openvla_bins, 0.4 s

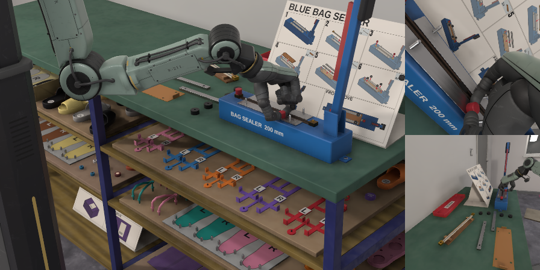R 203 -42 1652, 33 92 22, 72 -40 57, 5, tips 22 38 128, 25 70 130, 8 54 76, -14 51 68. Base. Camera 795, -5 -89 -46

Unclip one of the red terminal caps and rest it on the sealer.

128 128 128 128 128 128 18 128 125 128 128 131 128 128 128 128 128 128 128 128 128 128
